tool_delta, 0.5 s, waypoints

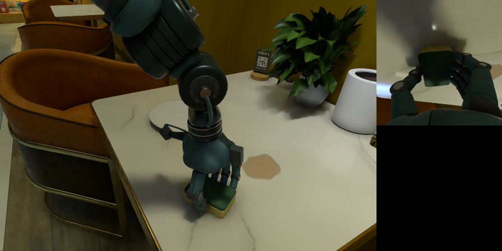R 58 394 380, 14 99 3, 53 -10 84, 58, tips 0 -43 145, 35 34 147, 12 34 147, -12 33 147, -35 34 147. Camera 1174, 1 53 85, 100 -2 0

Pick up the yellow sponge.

R500500500499499500478t500515497i500493499m500493499r500493499l500493499
